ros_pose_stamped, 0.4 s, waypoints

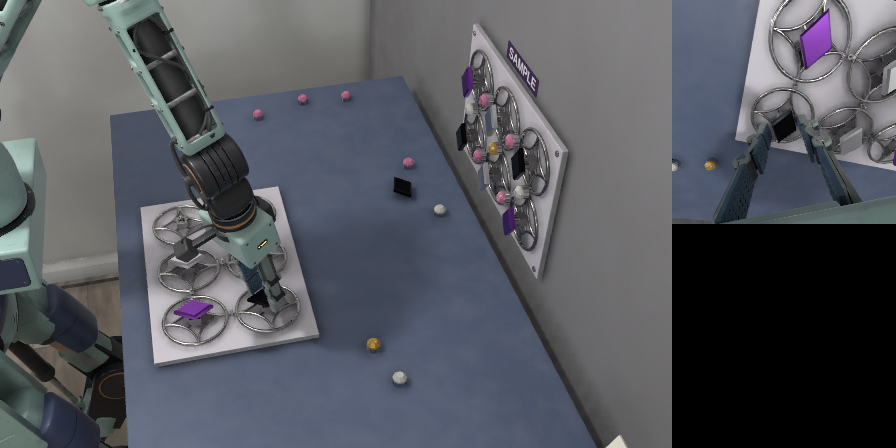R 416 -129 59, 18 12 -98, -54 84 0, 41. Base. Camera 339 -1037 1010, 15 73 -67, 98 -22 -1
pose: {position: {x: 0.4164, y: -0.1289, z: 0.0588}, orientation: {x: -0.278, y: 0.955, z: 0.031, w: 0.102}}
gripper: {position: 0.0410}
base: {forward: 0.0000, left: 0.0000, turn_left: 0.000}

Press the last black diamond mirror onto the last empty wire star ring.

pose: {position: {x: 0.4489, y: -0.1019, z: 0.0923}, orientation: {x: -0.207, y: 0.974, z: 0.027, w: 0.091}}
gripper: {position: 0.0481}
base: {forward: -0.0002, left: -0.0002, turn_left: 0.000}
